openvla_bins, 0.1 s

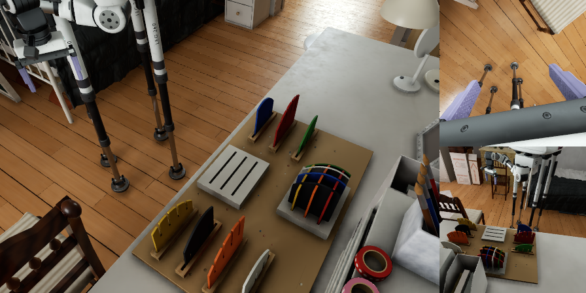R -437 -176 874, 0 68 73, -89 33 -31, 110. Base. Camera 773, 1 -68 -73

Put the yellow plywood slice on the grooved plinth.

128 128 128 128 128 128 255 146 115 138
